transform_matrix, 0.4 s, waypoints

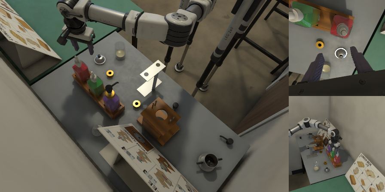R 755 -221 203, 0 1 -100, 47 -88 -1, 58. Base. Camera 1008 329 899, -36 -27 -89, -69 72 6
matrix: 0.882 0.471 0.005 0.755 0.471 -0.882 0.010 -0.221 0.009 -0.006 -1.000 0.203; gripper: 0.058
base: 0.000 0.000 0.000

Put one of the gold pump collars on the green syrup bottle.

matrix: 0.414 0.910 0.004 0.720 0.910 -0.414 0.005 -0.199 0.007 0.002 -1.000 0.163
